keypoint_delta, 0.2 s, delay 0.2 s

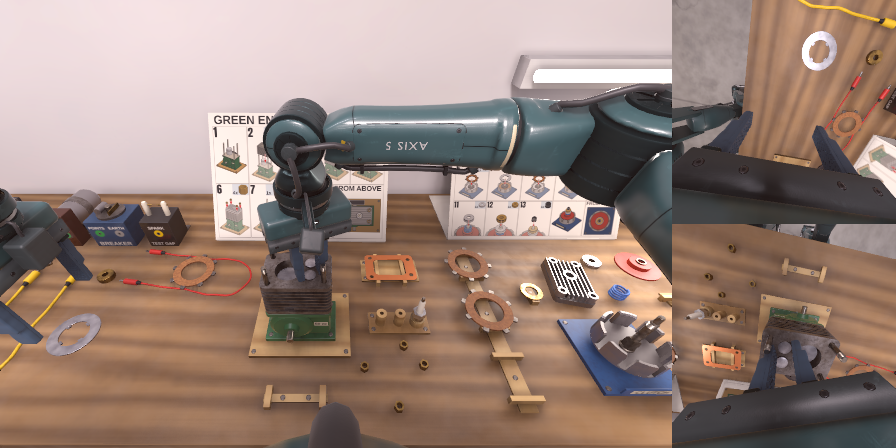R -39 337 299, 0 100 0, -92 0 -40, 22. L -362 323 230, 0 100 0, 1 0 100, 84. Base. Head 0 40. Camera 508, 0 64 77, 100 0 0

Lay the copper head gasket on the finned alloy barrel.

R528454526542499495457500503 L500500500 B500500500 E499500
